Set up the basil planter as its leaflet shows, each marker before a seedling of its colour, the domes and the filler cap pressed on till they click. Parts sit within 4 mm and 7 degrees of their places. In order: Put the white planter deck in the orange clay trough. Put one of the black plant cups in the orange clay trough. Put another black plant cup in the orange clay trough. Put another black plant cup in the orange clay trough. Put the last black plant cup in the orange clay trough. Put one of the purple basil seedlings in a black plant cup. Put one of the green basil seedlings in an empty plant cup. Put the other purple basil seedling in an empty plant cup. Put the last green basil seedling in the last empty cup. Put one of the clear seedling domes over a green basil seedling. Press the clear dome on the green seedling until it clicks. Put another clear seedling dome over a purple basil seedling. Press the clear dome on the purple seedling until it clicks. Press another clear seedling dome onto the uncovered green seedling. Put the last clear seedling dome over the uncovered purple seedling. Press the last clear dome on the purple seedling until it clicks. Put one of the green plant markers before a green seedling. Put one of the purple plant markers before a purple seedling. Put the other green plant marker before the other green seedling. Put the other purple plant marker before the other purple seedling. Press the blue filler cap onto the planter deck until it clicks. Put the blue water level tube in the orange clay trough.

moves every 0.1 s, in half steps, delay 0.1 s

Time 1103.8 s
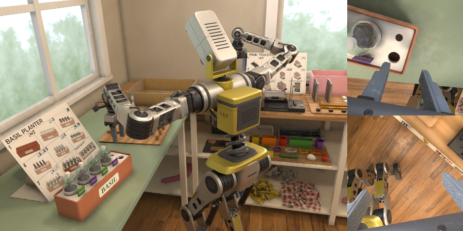C522 R585616679500600500582500558110e649588657 L433647551500600500538500593046e466603484

L520518605502494500500
L522520605502494500500
L524522606502494500503
L526524604500494500500
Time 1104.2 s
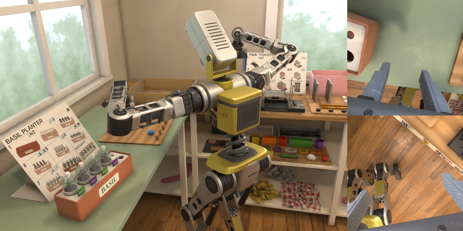C522 R585616679500600500582500558110e649588657 L438651574500600500534500594046e446606500

L529522603500494500500
L531522601502494500500
L531522601502494500500e461528610
L533522601500494500500
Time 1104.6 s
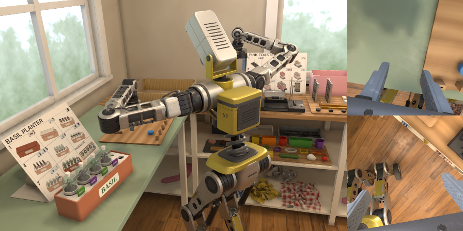C522 R585616679500600500582500558110e649588657 L445656596500600500529500596049e432614523

L535522600502494500500
L538526598502494500500
L539528595502494500500
L539532593500494500500
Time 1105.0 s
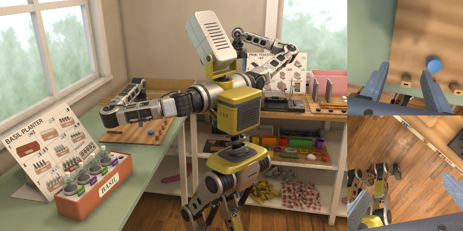C522 R585616679500600500582500558110e649588657 L453662618500600500525500597049e428620548

L533532575
L522530548502498500500
L511522523
hold
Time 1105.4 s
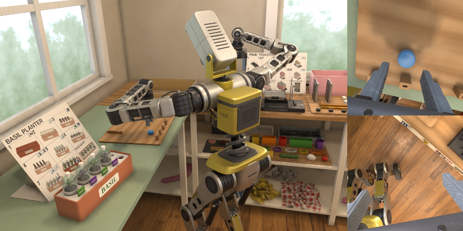C522 R585616679500600500582500558110e649588657 L459668631500600500522500598049e431625566

hold
hold
hold
L498512500
L498526500
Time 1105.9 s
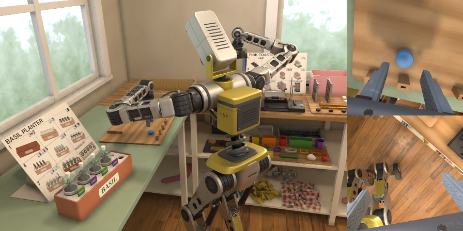C522 R585616679500600500582500558110e649588657 L459669632500600500522500598049e431625566

L498540500
L500548498
L500542500e501508496
L500530500e500504498
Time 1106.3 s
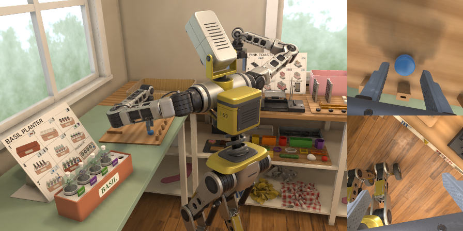C522 R585616679500600500582500558110e649588657 L459677632500600500522500598049e432629565

L498514500
hold
L500500500
hold
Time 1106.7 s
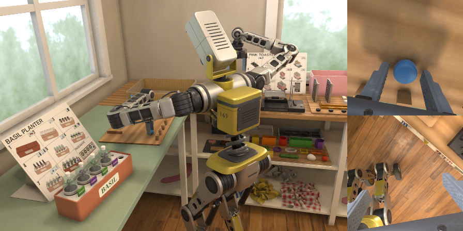C522 R585616679500600500582500558110e649588657 L459681631500600500522500598049e432629565

L500500500498500500460
L500500500498500500460
L500500500500500500460
hold
L500498500
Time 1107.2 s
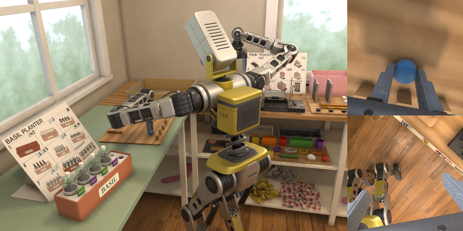C522 R585616679500600500582500558110e649588657 L459681631500600500522500598032e432629565

L495488495
L489476483
L475468456500502500500
L465466429498506500500
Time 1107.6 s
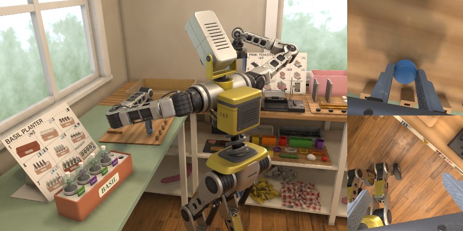C522 R585616679500600500582500558110e649588657 L457677629500600500522500597032e431628563

L458468413498508500500
L457472407500506500500
L459472405500506500500
L462474404498508500500
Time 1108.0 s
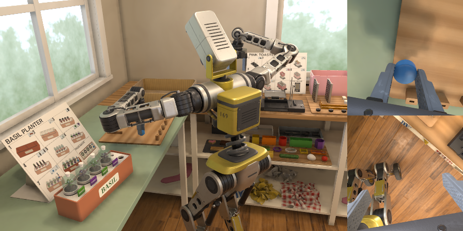C522 R585616679500600500582500558110e649588657 L449671612500600500526500596032e429623543

L466474402498508500500
L469474401498506500500
L473474400498506500500
L475474400500506500500
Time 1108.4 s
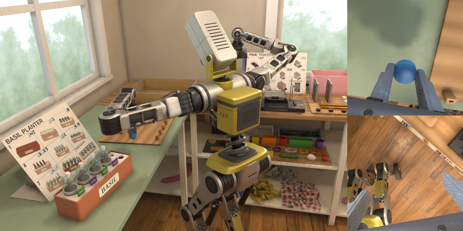C522 R585616679500600500582500558110e649588657 L441666591500600500532500595032e434615520

L477476399500508500500
L482476398498508500500
L486476397498506500500e584468418
L488478397500506500500e590478428
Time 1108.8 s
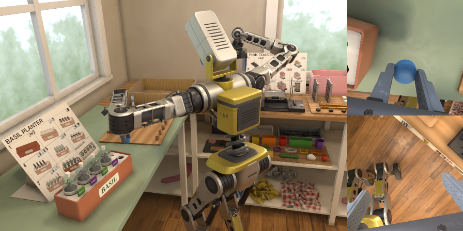C522 R585616679500600500582500558110e649588657 L436659566500600500537500593032e448605498

L490484397500506500500
L493490402498506500500
L497500430498506500500
L499508459
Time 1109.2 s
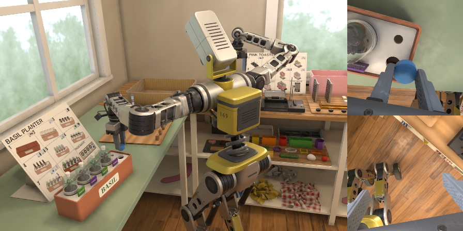C522 R585616679500600500582500558110e649588657 L434656545500600500541500591032e468600484

L498508481
hold
L500500500
L500500500
L500502500
L500514500
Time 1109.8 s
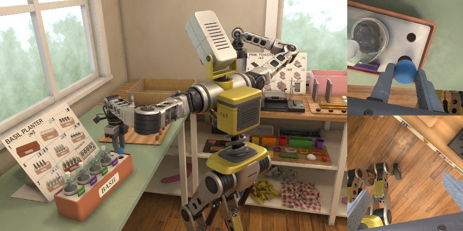C522 R585616679500600500582500558110e649588657 L434658541500600499542500591032e473599481

L500526500
L500528500
L500522500502500500500
L500518500
